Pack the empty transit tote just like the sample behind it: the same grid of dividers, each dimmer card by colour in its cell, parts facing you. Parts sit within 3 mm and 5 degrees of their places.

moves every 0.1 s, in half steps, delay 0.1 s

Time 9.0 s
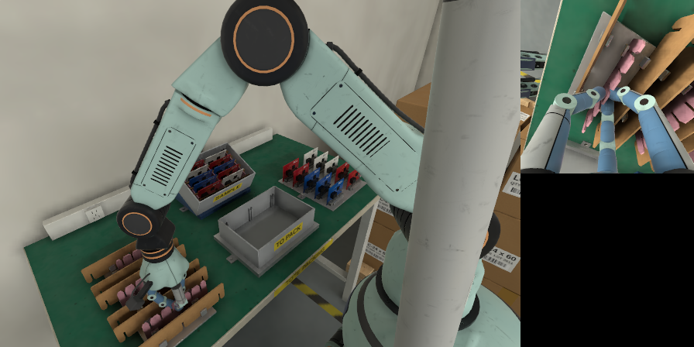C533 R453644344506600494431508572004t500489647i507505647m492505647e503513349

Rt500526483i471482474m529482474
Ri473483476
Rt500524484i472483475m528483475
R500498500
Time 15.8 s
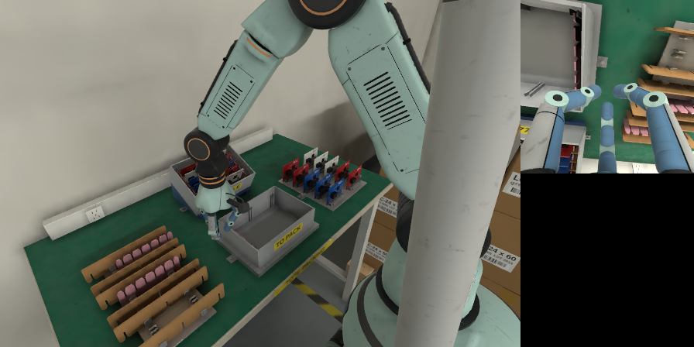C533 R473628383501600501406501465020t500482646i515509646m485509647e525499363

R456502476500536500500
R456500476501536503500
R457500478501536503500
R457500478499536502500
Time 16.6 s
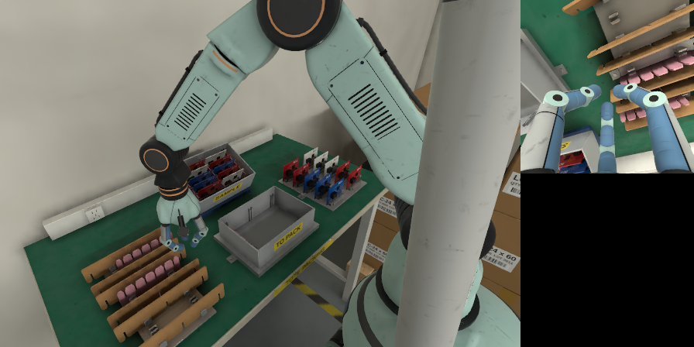C533 R454628372501600500402501520020t500482646i515509646m485509647e515505359

R458500477501536503500
R458500477501536503500
R457500478499534502500
R457500478499536502500
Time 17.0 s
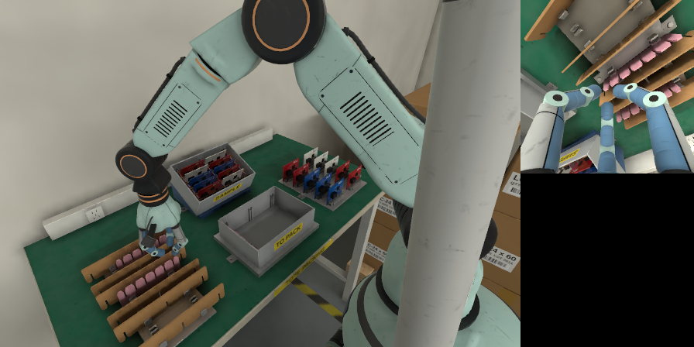C533 R445628368500600501411500546020t500482646i515509646m485509647e510508357

R455500477499536502500
R460504478500532500500
R467510482500528500500
R477522487499518502500
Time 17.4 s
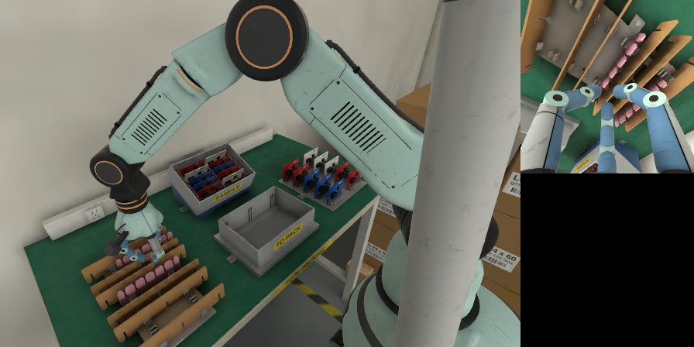C533 R435629363501600501426500567020t500482646i515509646m485509647e505513355

R489532496499510502500
R497524498
hold
R500500500
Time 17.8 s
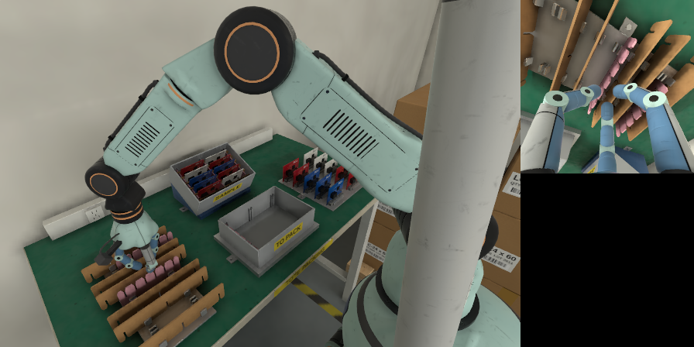C533 R433634361500600500431500572020t500482646i515509646m485509647e501517355

hold
R500502500
R500512500
R498524499
R498530499
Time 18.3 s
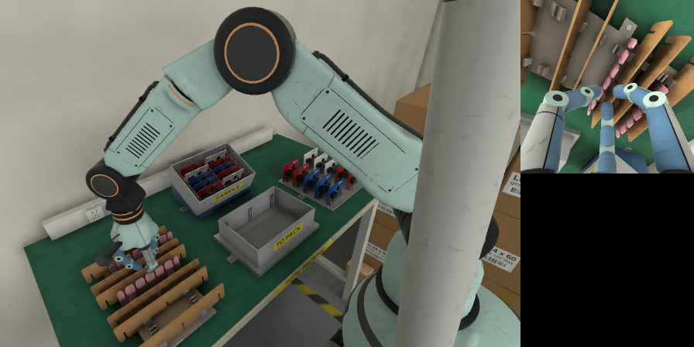C533 R433635361500600500430500572020t500482646i515509646m485509647e500518355

R500530500500502500500
R500526500
R500520500t500504500i496498500m504497500
R500512500
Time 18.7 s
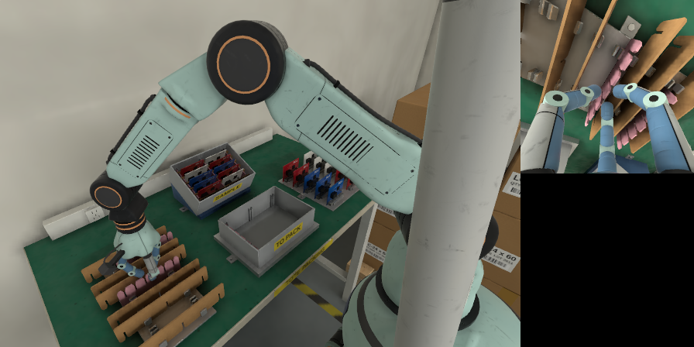C533 R433641361500600500431500572020t500482646i515509646m485509647e498521355

R500506500t500504500i496498500m505497500
Rt500504500i496497500m505498500
Rt500504500i496497500m505498500
Rt500504501i496497500m505497500
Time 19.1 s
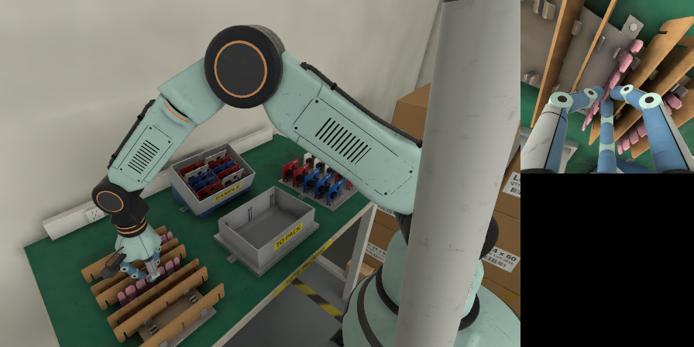C533 R433643361500600500431500572009t500487646i511506647m490506647e497522355

Rt500499500i497499500m505497499
Rt500505497i493496496m507496496
Rt500515491i482489487m518489487
Rt500524486i473484477m527484476
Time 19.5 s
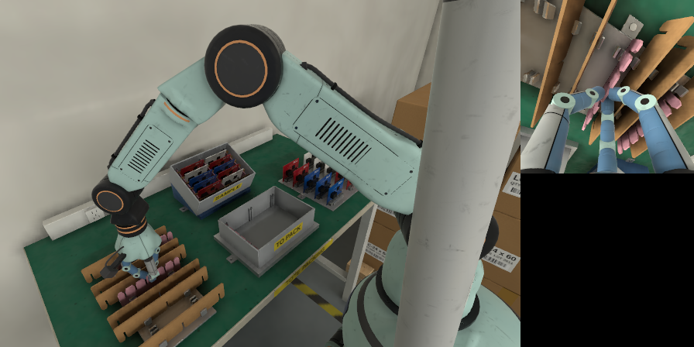C533 R433643361500600500431500572003t500488647i508505647m494504647e497522355

Rt500524484i471483474m529483473
R500498500t500524484
R500482500
R500462500
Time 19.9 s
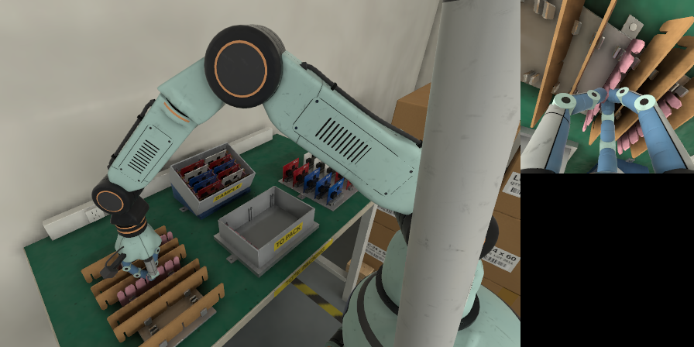C533 R433643361500600500431500572000t500491645i506504645m495504646e497522355

R500436500
R503416502t500523485
R517414510500506500500
R535424524500516500500
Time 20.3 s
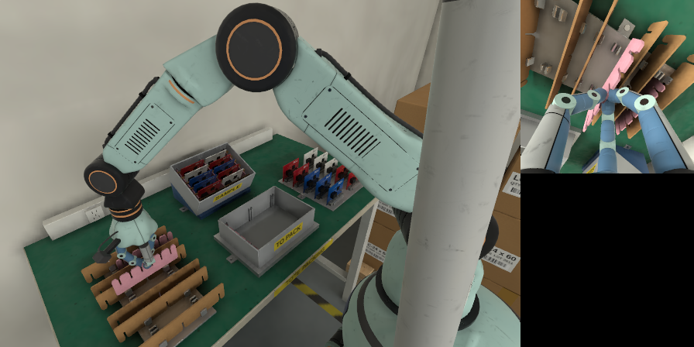C533 R433630362500600500431500572000t500491645i506504645m495504646e503515354

R556452540500524500500
R574482553499532497500
R582496557499536497500
R581498556500536500500
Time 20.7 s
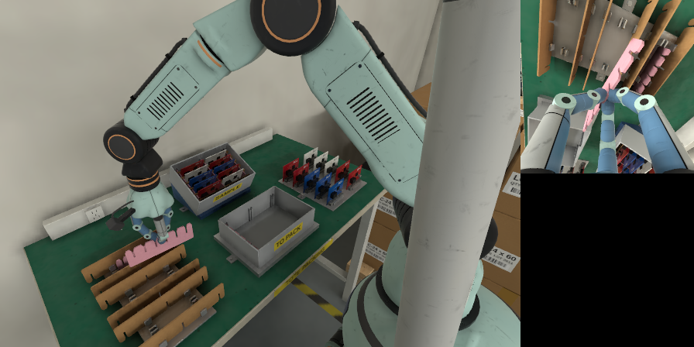C533 R445619370500600500445500583000t500491645i506504645m495504645e514505357

R581500556500534500500
R581500556501534498500
R582500559501536498500
R582500557501536498500
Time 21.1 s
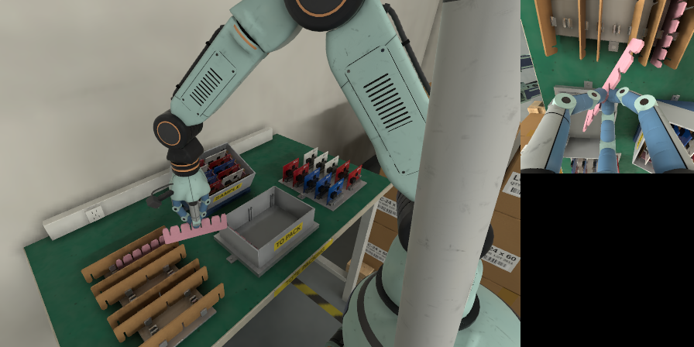C533 R463619382499600500469500595000t500491645i506504645m495504645e525499361

R582500557501536498500
R581500556500534500500
R582500557500534500500
R582500557501536498500
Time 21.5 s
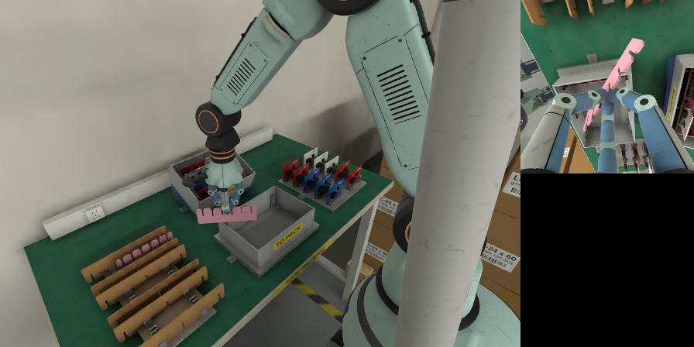C533 R481619395499600500496500600000t500491645i506504645m495504645e534495364

R581500556501536498500
R582500559501534498500
R582500559501534498500
R582502557501536498500
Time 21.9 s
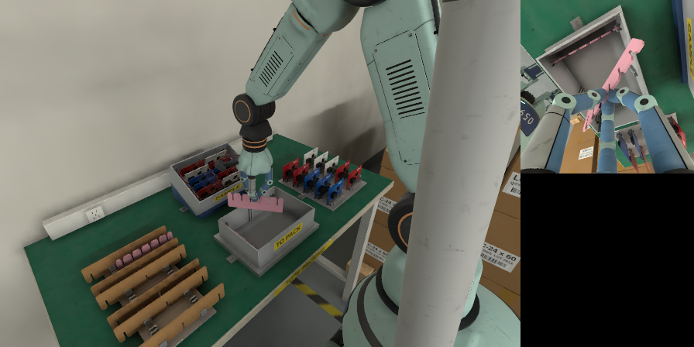C533 R499619408499600500523500597000t500491645i506504645m495504645e542492366

R579510555501534498500
R577516554501534498500
R562520544501526498500
R543520531501518498500
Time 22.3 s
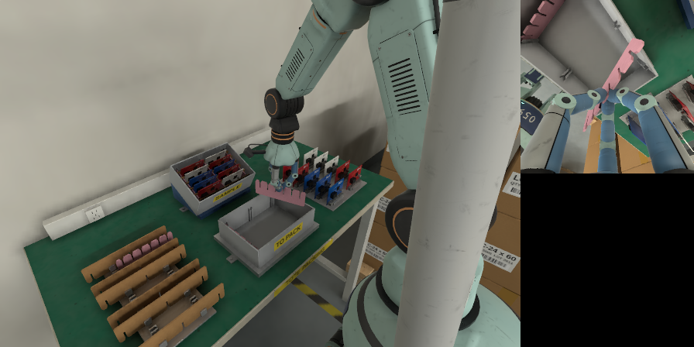C533 R517621420499600500548500588000t500491645i506504645m495504645e546493371

R519512515501508498500
R506504506
hold
hold
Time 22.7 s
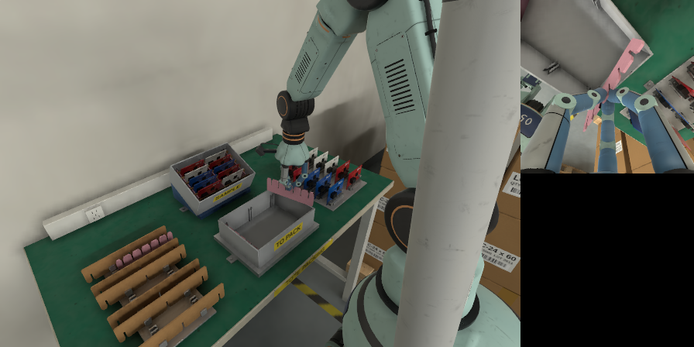C533 R522623424500600500555500584000t500491645i506504645m495504645e547494374

R497506501500502500500
R496512503497504501500
R496514503
R499516502498504499500
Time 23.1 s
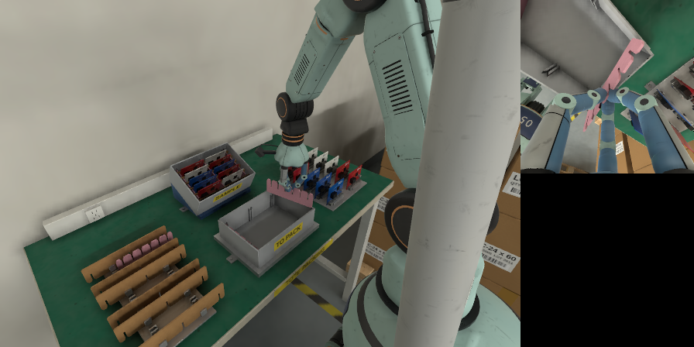C533 R522625424500600499556501583000t500491645i506504645m495504645e546495375

R502514501500514500500
R505512503500524500500
R507510504500528500500
R504510505500526500500
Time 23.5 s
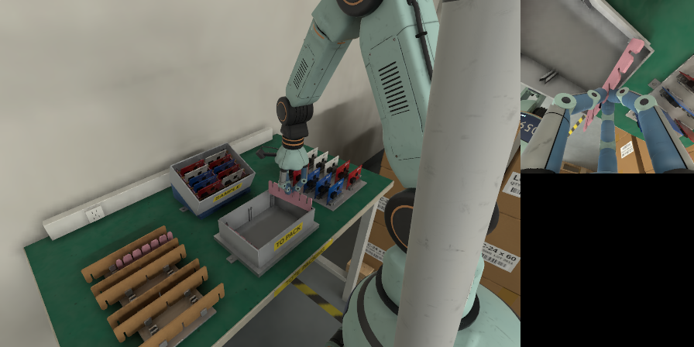C533 R523628425500600499566501575000t500491645i506504645m495504645e545496378

R502510501500514500500
R502512501
R500516500
R500520500
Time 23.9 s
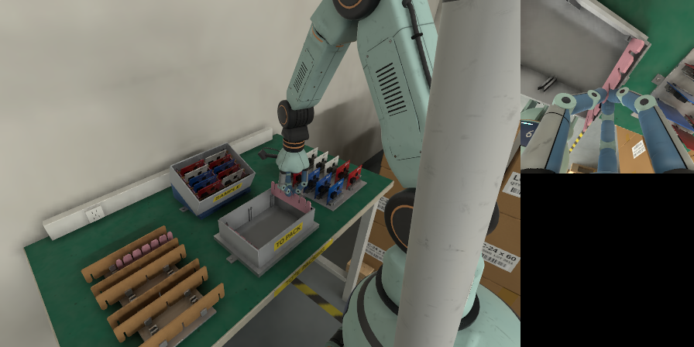C533 R523630425500600499573501569000t500491645i506504645m495504645e545497380

R500518500
R500514500
R500510500
R500508500t500518489i478487482m522486481
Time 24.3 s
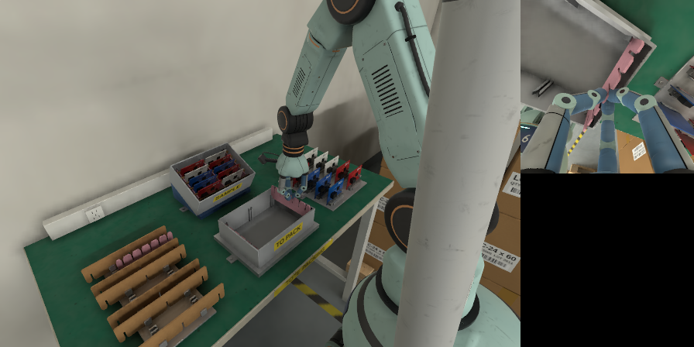C533 R523634425500600499573501569000t500491645i506504645m495504645e543499382

R500502500t500506497i492495495m508495495
R500496500t500499500i501500500m499500500
Rt500497500i503501500m498501500
Rt500496500i504502500m496502500
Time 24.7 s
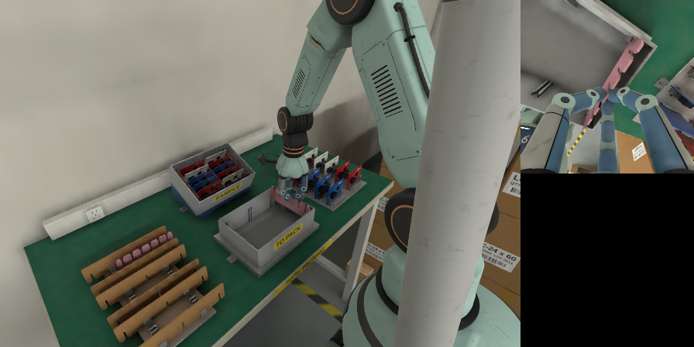C533 R523634425500600499573501569003t500489646i507505646m494505646e543499382

Rt500493500i506503500m493504500
Ri506503500m493503500
Rt500498501i505502501
Rm497501501
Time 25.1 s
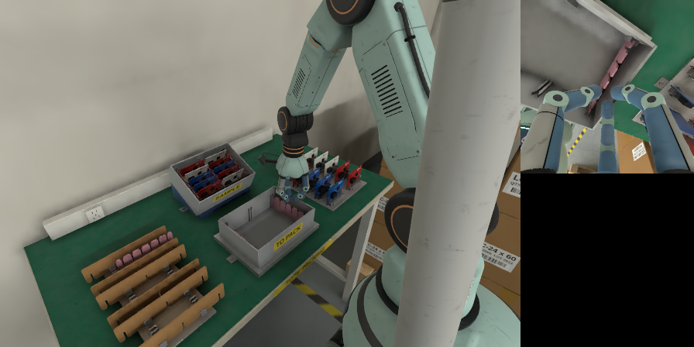C533 R523634425500600499573501569016t500482646i513508646m487508646e543499382

R500496500t500501500
R500482500i501501501
R498468499m499500500
R485470494500496500500
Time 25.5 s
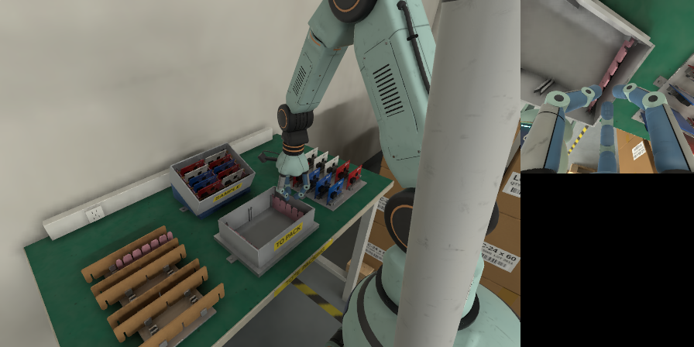C533 R523632425500600499573501569018t500483646i515508647m485509647e544498381

R471482486500488500500
R446492477500476500500
R428498469500468500500
R420500467500466500500
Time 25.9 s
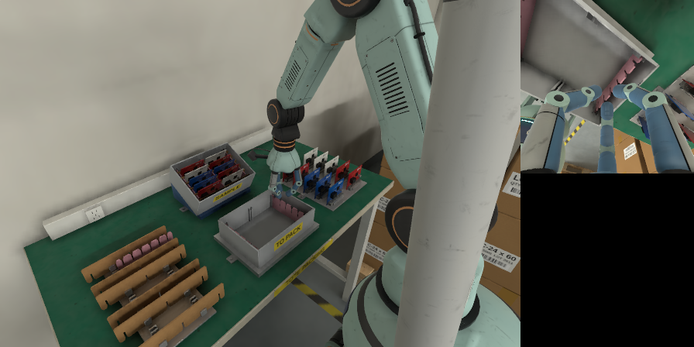C533 R514628422500600499563501578019t500483646i515509647m485509647e543496377

R418500466499466502500
R417500465499464502500
R417500465499464502500
R419500464499464502500
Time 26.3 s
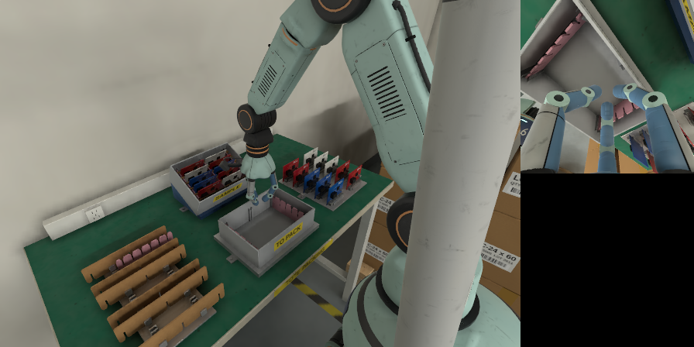C533 R496628414500600499540501592019t500483646i515509647m485509647e536498375

R419500464501464503500
R417500465502464501500
R418500466500464500500
R418500466499464502500
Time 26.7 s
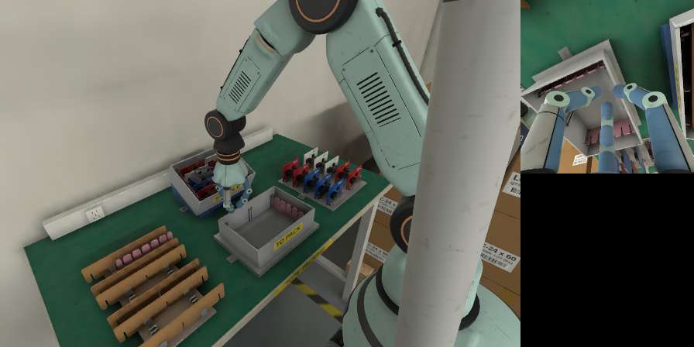C533 R478628406500600500514500599019t500483646i515509647m485509647e528501372

R418500466499466502500
R421500465499466502500
R419500464502464501500
R418500466502464501500
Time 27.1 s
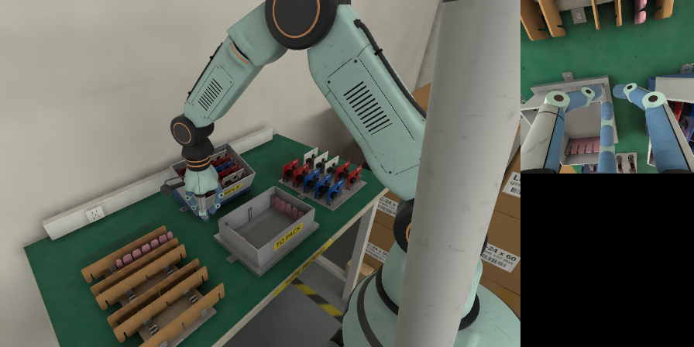C533 R460628399500600500486500599019t500483646i515509647m485509647e519506370

R418500466499464502500
R417500465499464502500
R419500464500466500500
R419500464500464500500
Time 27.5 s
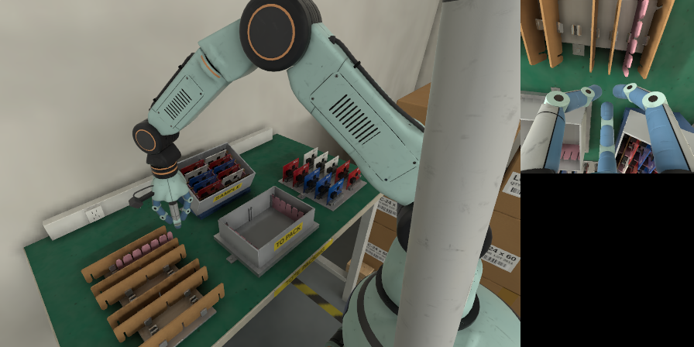C533 R442628391500600500460500592019t500483646i515509647m485509647e510513368

R420502467502464501500
R424506469501468503500
R434512470499472502500
R458526481500480500500
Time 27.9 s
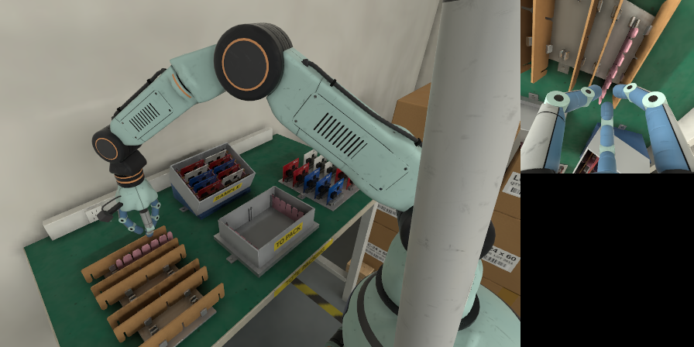C533 R425629384500600500438500578019t500483646i515509647m485509647e500523364

R479536493
R492526498499498502500
hold
hold
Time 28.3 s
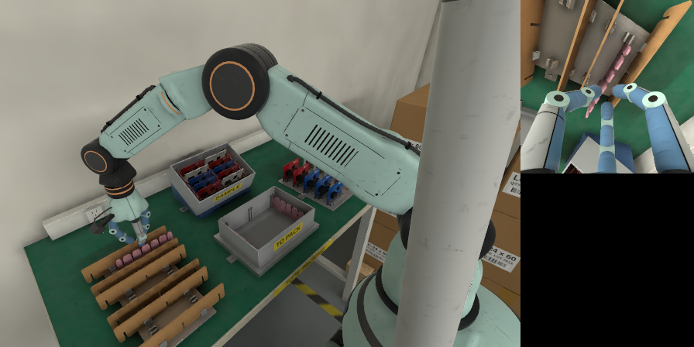C533 R421634382500600500433500574019t500483646i515509647m485509647e495530363

hold
R505516507500498500500
R507530513
R505534512
